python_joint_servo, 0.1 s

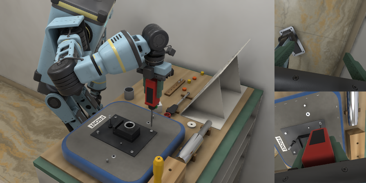R joints 118 83 -75 104 -84 111 -38, 392 -498 1100, -1 0 -100, 87 -50 -1, 42. L joints 21 10 -118 22 -4 -17 92, -24 279 340, -4 9 -100, 50 87 6, 110. Torso joints 448. Base. Camera 399 -1354 1648, -6 84 -54, 100 7 0
right.servo_j([2.062, 1.454, -1.315, 1.821, -1.460, 1.930, -0.661])
right.gripper.move(0.042)
left.servo_j([0.363, 0.176, -2.060, 0.383, -0.062, -0.295, 1.597])
left.gripper.move(0.110)
torso.move(0.448)
base.move(0.000, 0.000, 0.000)

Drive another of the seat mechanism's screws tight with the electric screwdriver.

right.servo_j([2.045, 1.463, -1.321, 1.833, -1.465, 1.908, -0.661])
right.gripper.move(0.032)
left.servo_j([0.361, 0.175, -2.060, 0.379, -0.064, -0.293, 1.599])
